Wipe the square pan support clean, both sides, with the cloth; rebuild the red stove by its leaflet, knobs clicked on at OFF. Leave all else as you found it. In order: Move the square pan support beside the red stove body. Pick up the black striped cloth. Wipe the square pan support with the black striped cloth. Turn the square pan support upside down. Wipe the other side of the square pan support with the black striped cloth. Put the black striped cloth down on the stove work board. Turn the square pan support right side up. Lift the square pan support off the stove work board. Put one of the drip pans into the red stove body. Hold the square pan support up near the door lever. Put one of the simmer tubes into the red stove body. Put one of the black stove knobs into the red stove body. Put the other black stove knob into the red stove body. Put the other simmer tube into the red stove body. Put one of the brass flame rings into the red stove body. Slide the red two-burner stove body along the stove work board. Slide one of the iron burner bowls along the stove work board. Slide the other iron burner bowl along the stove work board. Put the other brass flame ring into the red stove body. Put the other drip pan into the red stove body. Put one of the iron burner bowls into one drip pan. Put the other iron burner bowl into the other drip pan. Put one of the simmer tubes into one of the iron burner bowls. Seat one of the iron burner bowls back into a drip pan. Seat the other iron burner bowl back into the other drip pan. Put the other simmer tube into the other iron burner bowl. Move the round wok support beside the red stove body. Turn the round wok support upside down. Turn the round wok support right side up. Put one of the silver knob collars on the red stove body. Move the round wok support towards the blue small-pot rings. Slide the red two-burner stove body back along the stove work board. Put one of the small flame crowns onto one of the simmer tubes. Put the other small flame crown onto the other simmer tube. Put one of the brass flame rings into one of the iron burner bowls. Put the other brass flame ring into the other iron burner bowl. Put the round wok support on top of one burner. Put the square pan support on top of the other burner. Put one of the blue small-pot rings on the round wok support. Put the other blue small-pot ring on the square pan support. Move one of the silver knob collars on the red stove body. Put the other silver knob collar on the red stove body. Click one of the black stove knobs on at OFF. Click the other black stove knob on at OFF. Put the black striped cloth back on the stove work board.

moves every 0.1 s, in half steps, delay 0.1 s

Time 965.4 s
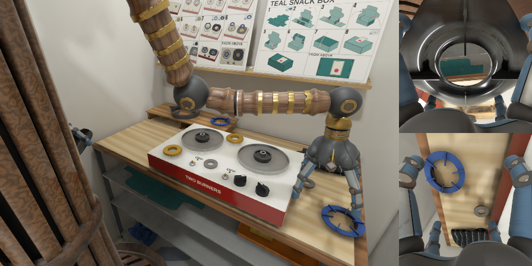C528 R599618371509599495481507598195t500390678i609499679m499608680r390500679e490547395 L359606413512598513401512495195t500626667i627500667m500373667r373500667e321526305

R446500539m511518491 Lt494458511
R446500539 Lt494458511m501565513
R446500539i514508493m508515492 Lt494458511
R448500540i513508493 Lt494459511
R448500540i512507493m507514492 Lt494459511
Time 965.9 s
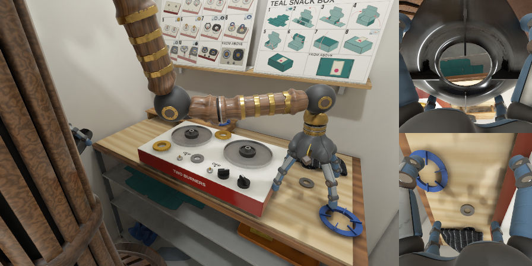C528 R588618378510599494481507598195t500390678i613503678m503612678r390500679e477553387 L359606413512598513401512495195t500626667i627500667m500373667r373500667e321526305

R446500539m506514493 Lt494458511
R446500539i512506494 Lt494458511
R448500540i512506494m506514493 Lt494458511
R450500539i512506494 Lt494459511
R457500535m507514493 Lt494459511
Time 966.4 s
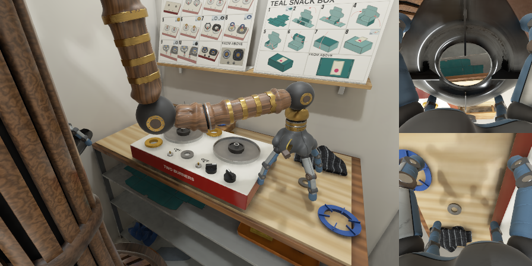C528 R577618386510599494481507598195t500390678i611501678m501611678r390500679e467556374 L359606413512598513401512495195t500626667i627500667m500373667r373500667e321526305

R464500530m507514493 Lt494458511
R471500526i512507494 Lt494458511
R477500521i513507494 Lt494458511
Lt494459511
Rm508515493 Lt494459511
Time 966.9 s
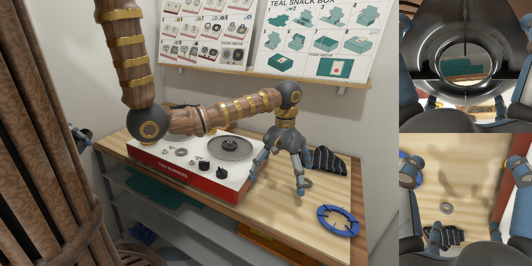C528 R571618390509599495481507598195t500390678i610500678m500609679r390500679e464556365 L359606413512598513401512495195t500626667i627500667m500373667r373500667e321526305

R487500514 Lt494458511
Ri513507495 Lt494458511
Lt494458511
Ri512506495 Lt494459511
Lt494459511
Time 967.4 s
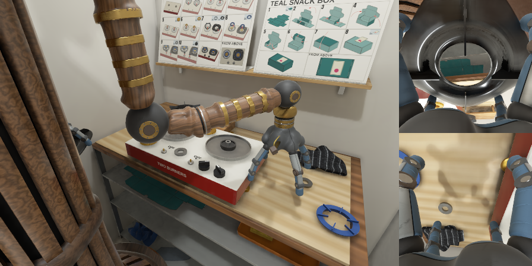C528 R570618390509599495481507598195t500390679i611501679m501610679r390500679e464556365 L359606413512598513401512495195t500626667i627500667m500373667r373500667e321526305

Ri510505495m506514494 Lt494458511
Lt494458511
Ri509504495m505513494 Lt494458511r562500512
Ri509503495 Lt494458511
Ri508502496 Lt494458511r563500512
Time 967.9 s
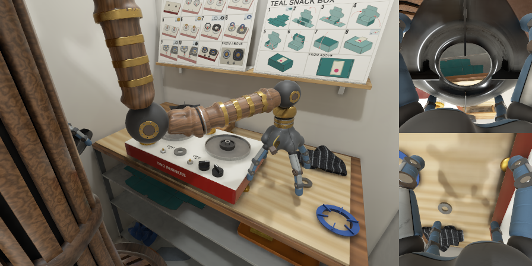C528 R570618391509599495481507598195t500390678i612503678m502612678r390500679e464556365 L359606413512598513401512495195t500626667i627500667m500373667r373500667e321526305

Rm503511494 Lt494458511
Ri507501497m503510495 Lt494458511r562500512
Ri506501497m502510495 Lt494458511
Ri505501498m502509496 Lt494458511
Ri504500498m501509496 Lt494458511
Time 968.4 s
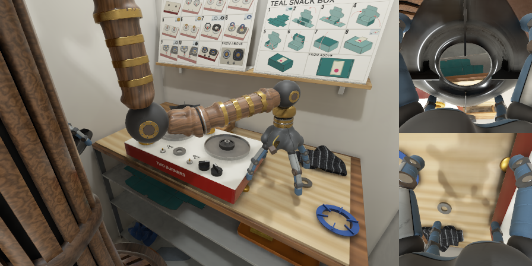C528 R570618391509600495481507598195t500390678i613502677m502612678r390500679e464556365 L359606413512598513401512495195t500626667i627500667m500373667r373500667e321526305

Ri503500498m501508496 Lt494458511
Ri502500499m501507497 Lt494458511
Rm501506497 Lt494458511
Ri501500500m501505498 Lt494458511
Ri500499500m501504498 Lt494458511
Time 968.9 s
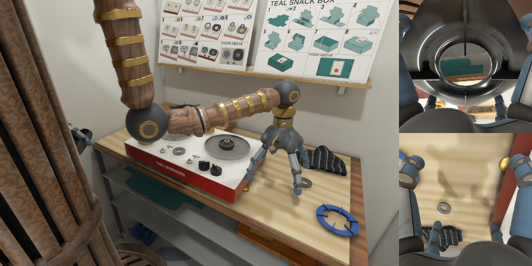C528 R570618391508600495481507598195t500390678i614501677m501614677r390500679e464556365 L359606413512598513401512495195t500626667i627500667m500373667r373500667e321526305

Ri499499500m501503498 Lt494458511
Ri498499501m501502499 Lt494458511i433499513
Ri497499501m501502499 Lt494458511
R495498503m501502500 Lt494458511r563499512
R493498504i498500501m501501500 Lt494458511
R488498506m501501500 Lt494459511
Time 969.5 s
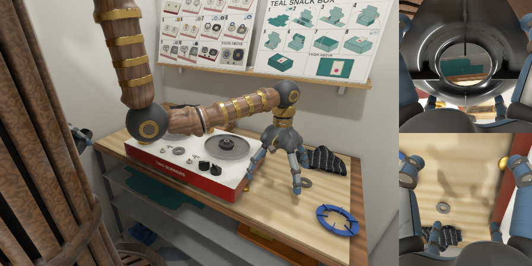C528 R569618392508600495481506598195t500390678i611500678m500612678r390500679e464556365 L359606413512598513401512495195t500626667i627500667m500373667r373500667e321526305

R482498509 Lt494459511
R480498513m503502499 Lt494458511
R475500517e498498470 Lt494458511
R471500522i505505498m507504498e498498465 Lt494458511
R467502524i508506497m508507497e497498468 Lt494459511r562500512
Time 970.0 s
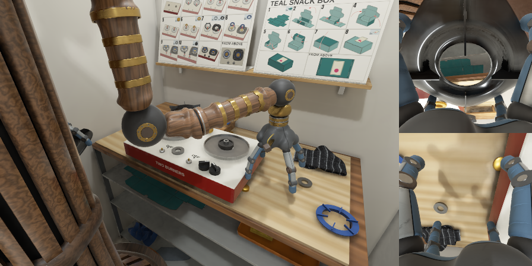C528 R566618393508600495482506598195t500390679i602493681m492605680r390500679e464556360 L359606413512598513401512495195t500626667i627500667m500373667r373500667e321526305

R464502525i512510496m513510496e496498471 Lt494459511
R462504531i516513495m516513496e496498471 Lt494458511
R458504533i521516494m519516495e495496469 Lt494458511r563499512
R456504536i524519492m521519494e496496471 Lt494458511
R457504535i525519490m521520492 Lt494459511
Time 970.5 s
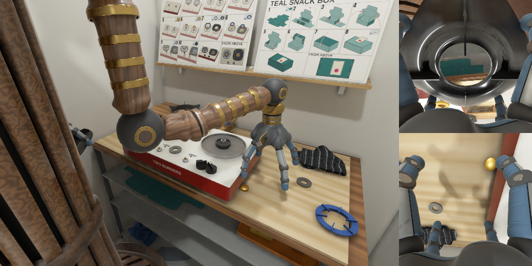C528 R560617397508600496482506598193t500390679i601491682m491602681r390500679e463556353 L359606413512598513401512495195t500626667i627500667m500373667r373500667e321526305

R464502530i520514491m515518492 Lt494459511r562500512
R466500526i518514491m516517491 Lt494458511
R464500527i516513492 Lt494458511
R464500527i516513492m514516492 Lt494458511r563499512
R463500528 Lt494459511
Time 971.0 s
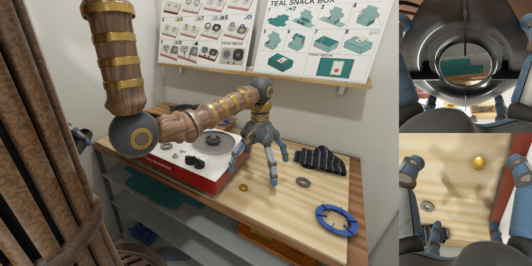C528 R554618402509599495482506598195t500390678i611499678m500609679r390500679e461555347 L359606413512598513401512495195t500626667i627500667m500373667r373500667e321526305

R461498529i513511493 Lt494459511
R462498531i512511493 Lt494458511r562500512
R464498530 Lt494458511
R468498525i510510495m510512494 Lt494458511
R472498524i510509495 Lt494458511r563499512
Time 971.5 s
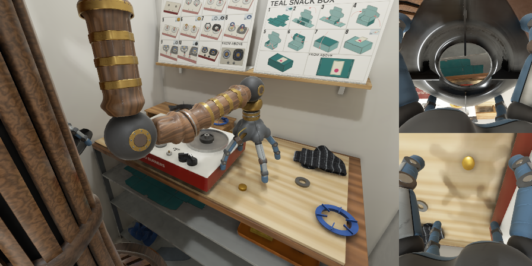C528 R547618406510599495482507598195t500390678i613502677m502611678r390500679e461554343 L359606413512598513401512495195t500626667i627500667m500373667r373500667e321526305

R473498523i509509495 Lt494459511
R477498521i509509496m510511495 Lt494459511
Ri508508496m509511495 Lt494458511r562500512
Lt494458511
R487498514i507508496m509510495 Lt494458511
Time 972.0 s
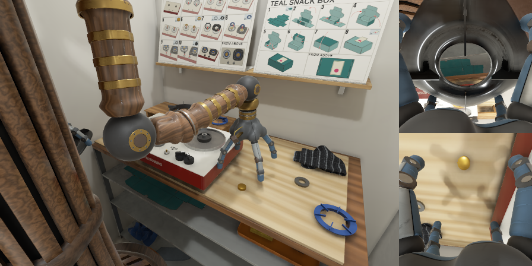C528 R545618407509599495482507598195t500390678i612502678m502612678r390500679e460554342 L359606413512598513401512495195t500626667i627500667m500373667r373500667e321526305

R487498514m508510495 Lt494458511r563499512
Ri507507497 Lt494459511
Ri506506497m508509495 Lt494459511
Lt494458511r562500512
R491498509502498504500m507508496 Lt494458511
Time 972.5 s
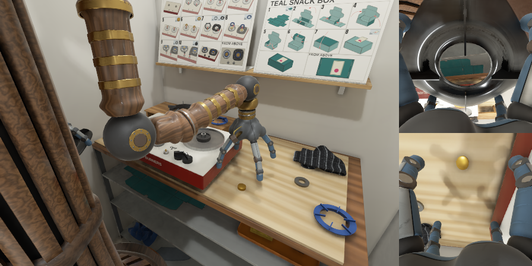C528 R544618408509599495482507598195t500390678i612502678m502612678r390500679e460554343 L359606413512598513401512495195t500626667i627500667m500373667r373500667e321526305

Ri505505498 Lt494458511
Ri504504498 Lt494458511r563499512
Rm505507497 Lt494459511
Ri503502499m505506497 Lt494459511
Ri502502499m504505497 Lt494458511r562500512
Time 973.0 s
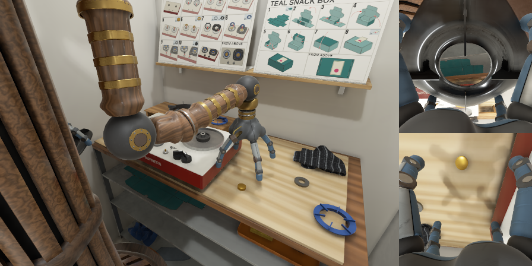C528 R544618408508600495482506598195t500390678i612503678m502612678r390500679e460554343 L359606413512598513401512495195t500626667i627500667m500373667r373500667e321526305

Ri502501500m504505498 Lt494458511
Rm503505498 Lt494458511
Ri501500499m503505498 Lt494458511r563499512
Ri500499499m502504498 Lt494459511
Lt494459511
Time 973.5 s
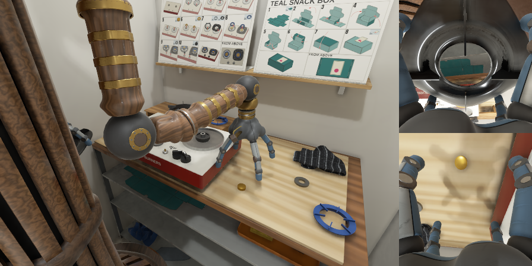C528 R544618409508600495481506598195t500390678i612503678m502612678r390500679e460554343 L359606413512598513401512495195t500626667i627500667m500373667r373500667e321526305

Ri499498500m502504498 Lt494458511r562500512
R496498505i498498501m501503498 Lt494458511
R492498506 Lt494458511
R485498510m500503499 Lt494458511r563499512
R475498517 Lt494459511
R464498525 Lt494459511
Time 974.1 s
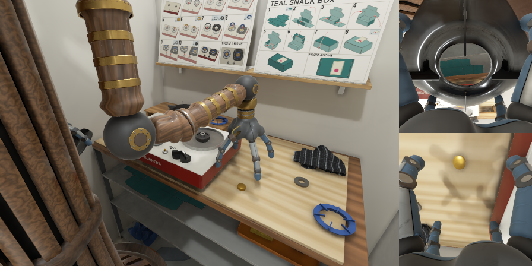C528 R543618409508600495482506598195t500390678i609499679m499609679r390500679e460554343 L359606413512598513401512495195t500626667i627500667m500373667r373500667e321526305

R450500534m506508498 Lt494458511r562500512
R439502543i509505498m508512496 Lt494458511
R430504552i515509495m511517494 Lt494458511
R422506558i523515493m517523492 Lt494459511
R422506558i527518492m520527491 Lt494459511r563499512
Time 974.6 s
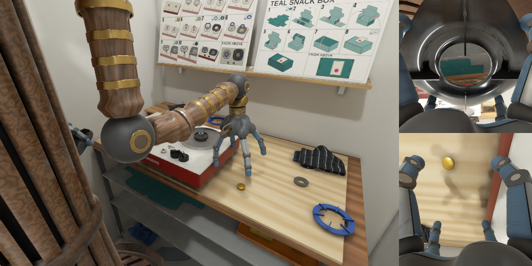C528 R534617414507600496483505598186t500390679i592484683m485595683r390500679e460554340 L360606412512598513401512495195t500626667i627500667m500373667r373500667e321526305

R429504550i526516491m518526490 Lt494458511
R440502542i524514490m516525489 Lt494458511
R451502536i522514490m516524489 Lt494458511r562500512
R461500529i521513490m516523489 Lt494459511
R469500523i519512491m514521489 Lt494459511
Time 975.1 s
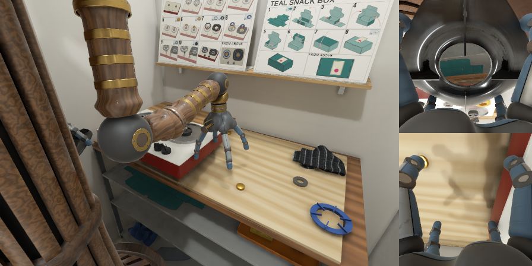C528 R520618425509600495482506598195t500390678i608499680m499608680r390500679e459553340 L359606413512598513401512495195t500626667i627500667m500373667r373500667e321526305

R475498517i517509491 Lt494458511
Lt494458511r563499512
R489496510i513505492m508515491 Lt494458511
R494496505i512505494m507514492 Lt494459511r562499512
R501490502i510504495m506513493 Lt494459511
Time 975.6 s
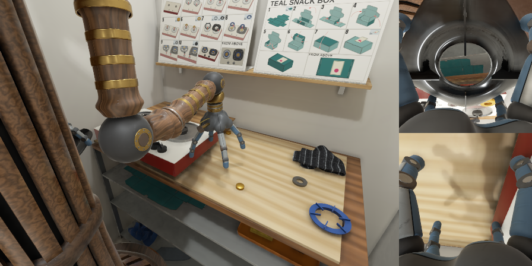C528 R518618426509599495482507598195t500390678i615505677m505614677r390500679e459554340 L359606413512598513401512495195t500626667i627500667m500373667r373500667e321526305

R505484497i508503496m505511494 Lt494458511
R509474495i504503498m505508496 Lt494458511r563500512
R510464493i499502500m504504497 Lt494458511
R506454495501496502500i491494504m502501499 Lt494459511
R502452499501494502500t500503500i486492505m493489504r503500499 Lt494458511r562499512
